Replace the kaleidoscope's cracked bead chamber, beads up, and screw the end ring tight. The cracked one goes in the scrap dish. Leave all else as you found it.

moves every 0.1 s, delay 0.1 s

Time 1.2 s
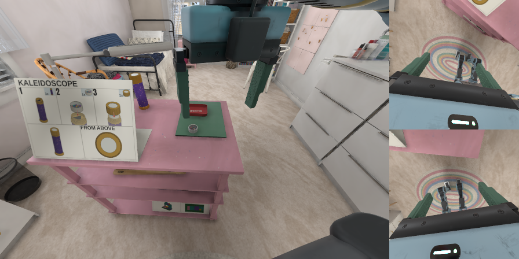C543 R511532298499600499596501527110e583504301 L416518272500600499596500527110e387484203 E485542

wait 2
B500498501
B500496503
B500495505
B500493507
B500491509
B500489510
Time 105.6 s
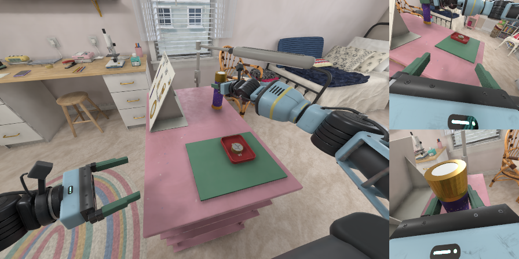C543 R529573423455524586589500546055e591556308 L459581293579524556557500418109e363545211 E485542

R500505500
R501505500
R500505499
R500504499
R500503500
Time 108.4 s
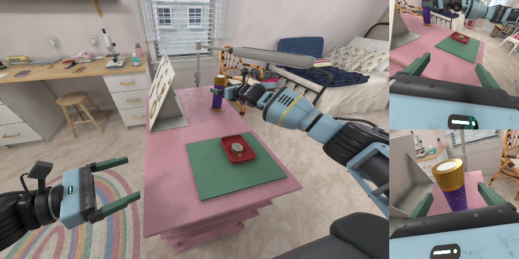C543 R534574413455524586589500546107e602562302 L459580293580524556557500418109e363545211 E485542

R520482459
R517484465
R513488473500500500500
R509492481
R505495489
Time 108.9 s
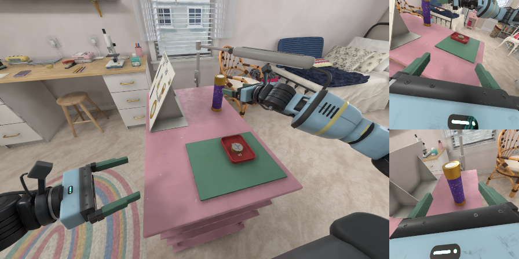C543 R545565393456524586589500546110e621561290 L459580293580524556557500418109e363545211 E485542

hold
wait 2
R500500500
hold
R501500500
R501500501
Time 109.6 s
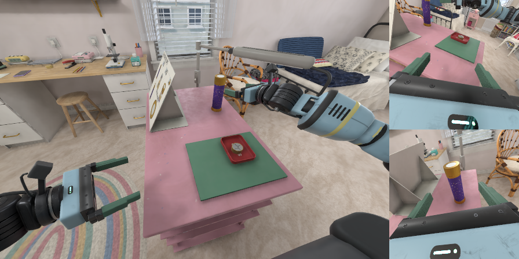C543 R546564390455524586589500546110e623560288 L459581293579524556557500418109e363545211 E485542

hold
R500500500
hold
hold
hold
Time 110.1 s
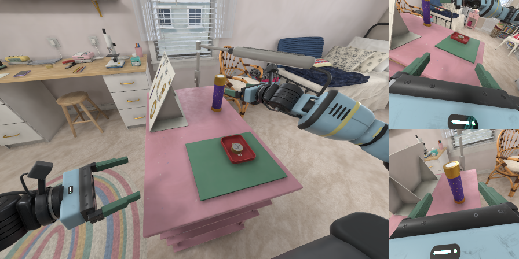C543 R546564390455524586589500546110e623560288 L459580293579524556557500418109e363545211 E485542

hold
hold
hold
hold
hold
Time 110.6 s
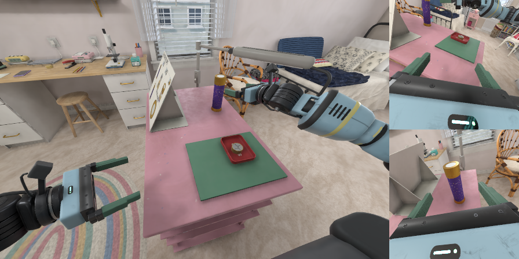C543 R546564390455524586589500546110e623560288 L459580293579524556557500418109e363545211 E485542

done
